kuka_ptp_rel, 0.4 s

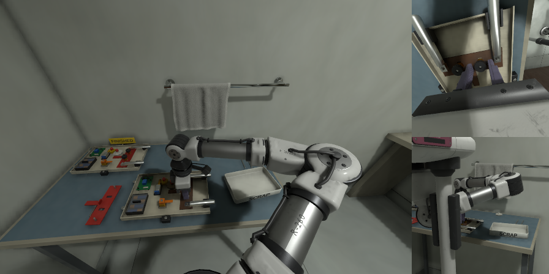R joints 58 106 -85 131 105 -83 159, 593 54 35, 0 -1 -100, -100 -5 0, 34. Torso joints 482. Base. Camera 258 -5 520, 83 -5 -56, -6 -100 0

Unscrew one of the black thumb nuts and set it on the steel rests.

GRIP(12.0)
